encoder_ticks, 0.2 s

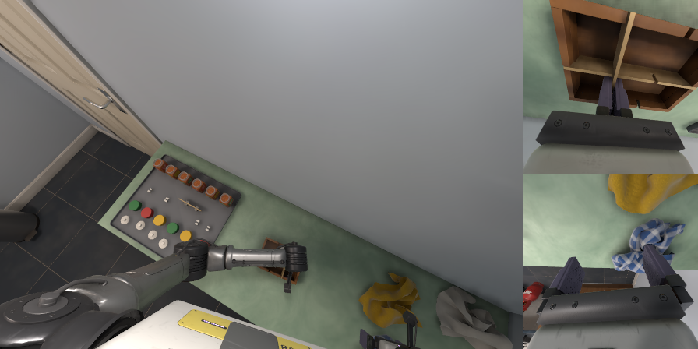R joints -6 91 -82 137 2 -45 88, 50 -400 171, 0 0 -100, 0 -100 0, 94. L joints 12 2 -76 88 12 -89 -112, 214 -100 46, 0 -1 -100, 14 99 -1, 3. Torso joints 579. Base. Head 15 69. Camera 214 15 883, 35 9 -93, 26 -97 0
1982,3087,1111,3603,2076,1532,3055,94,2187,2067,1183,3051,2188,1034,772,3,579,0,0,2048,2219,2829

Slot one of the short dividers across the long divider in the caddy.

1982,3087,1111,3603,2076,1532,3055,94,2187,2066,1182,3041,2187,1044,771,0,579,0,0,2048,2220,2829
